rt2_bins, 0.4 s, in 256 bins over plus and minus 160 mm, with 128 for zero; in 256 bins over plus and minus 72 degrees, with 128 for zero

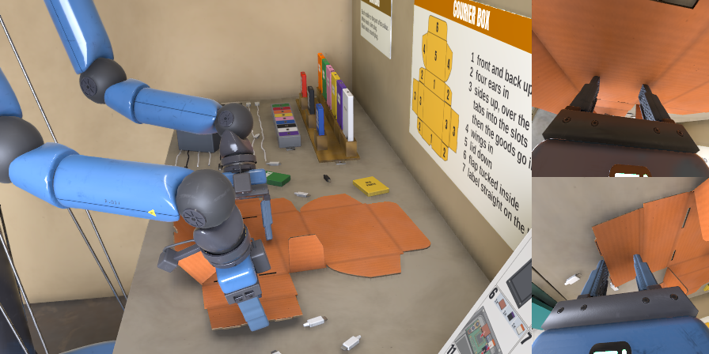R 544 -268 30, 17 27 -95, -30 93 21, 46. L 496 -35 20, 14 -52 -84, 97 25 0, 70. Base. Camera 683 -981 557, -14 91 -40, 99 12 -6

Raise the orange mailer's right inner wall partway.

0 128 127 141 161 135 127 133 128 128 128 128 128 128 65 128 128 128
